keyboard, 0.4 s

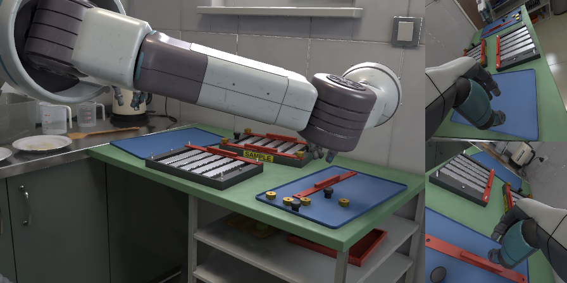R 331 383 1253, -1 100 2, -64 -2 77, 20, tips 21 38 153, 29 78 155, 6 78 154. L -304 313 1632, 0 100 0, -94 0 35, 35, tips 21 -30 154, 30 -85 154, 5 -86 154. Base. Camera 477, 1 27 96, 100 -2 0

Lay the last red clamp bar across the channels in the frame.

R> d11 f25 s6 q3 L> x1
